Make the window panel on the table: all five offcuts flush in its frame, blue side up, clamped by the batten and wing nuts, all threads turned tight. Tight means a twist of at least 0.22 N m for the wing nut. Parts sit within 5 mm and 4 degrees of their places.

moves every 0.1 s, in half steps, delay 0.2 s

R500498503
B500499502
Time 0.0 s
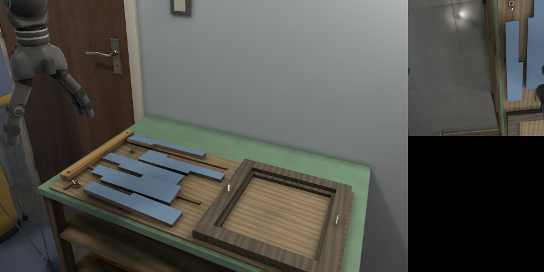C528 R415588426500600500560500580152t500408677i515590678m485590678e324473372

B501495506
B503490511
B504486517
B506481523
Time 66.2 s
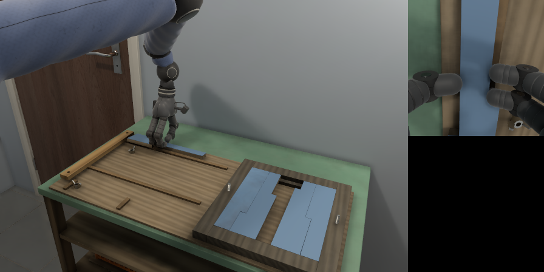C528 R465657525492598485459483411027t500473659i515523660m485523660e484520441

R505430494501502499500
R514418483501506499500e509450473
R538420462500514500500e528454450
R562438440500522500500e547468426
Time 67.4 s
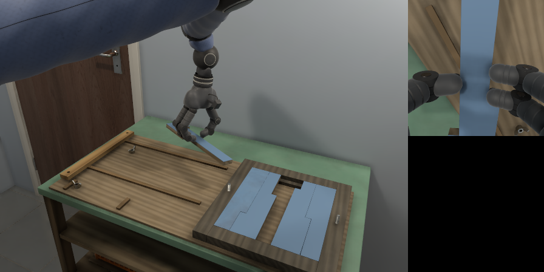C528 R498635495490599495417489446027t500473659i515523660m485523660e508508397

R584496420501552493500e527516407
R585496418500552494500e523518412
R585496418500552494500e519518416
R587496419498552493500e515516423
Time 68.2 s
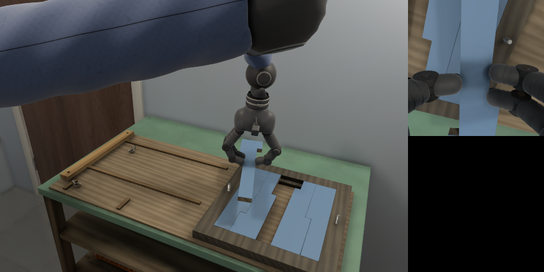C528 R537635459497600501403497523027t500473659i515523660m485523660e519514356

R567512437498516496500e503516462
R551524452e504520479
R526530472499502499500e504522493
R508528491e504522504
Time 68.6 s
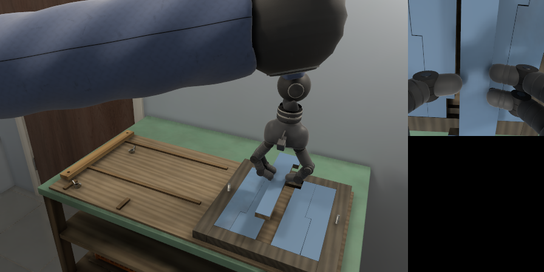C528 R554637442499600501410499543027t500473659i515523660m485523660e519516344

R499516499e503516506
Re502508504
hold
hold
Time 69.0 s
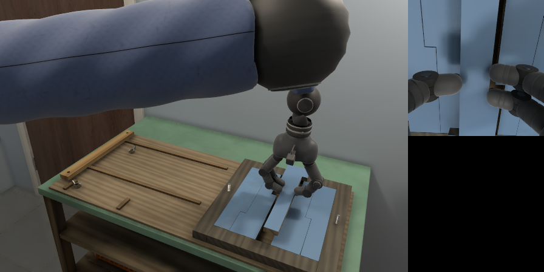C528 R559644438499600500410499544027t500473659i515523660m485523660e520520343

hold
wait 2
R496494502
hold
hold
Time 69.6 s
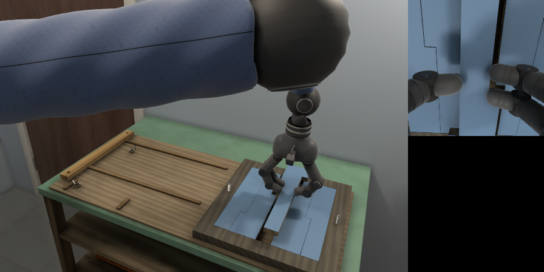C528 R559644438499600500410500544027t500473659i515523660m485523660e520520343

hold
R485510510506500497500
R475522518508500494500
R482522510507500496500
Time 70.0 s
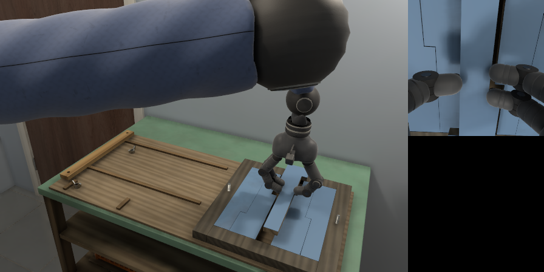C528 R558644439500600500410500544027t500473659i515523660m485523660e520520343

R493518502506500497500
R497516497
R496512499
R496508499
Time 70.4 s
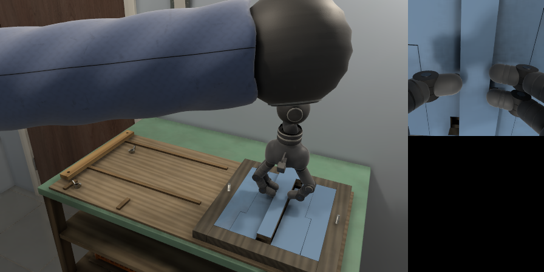C528 R555649441503600505410500544027t500473659i515523660m485523660e520523340

R496506496
R494504495
R494500495
R497498497499500501500
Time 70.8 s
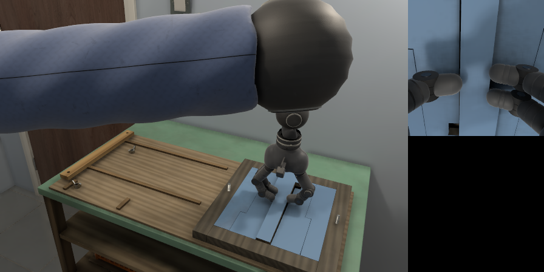C528 R555652440503600505410500544027t500473659i515523660m485523660e521525340

R499500499e501498517
R497502500496500502500e501500523
R497502500496500502500e501502523
R499502501496500502500e501504520
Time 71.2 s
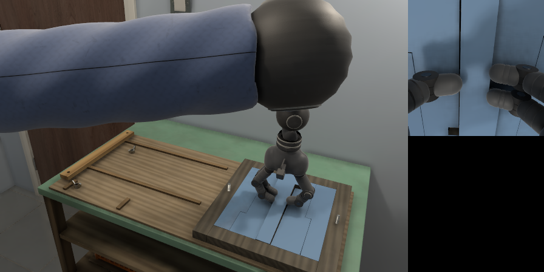C528 R555653440502600504410500544027t500473659i515523660m485523660e521524340

Re502508516
R499498501497500500500
hold
hold
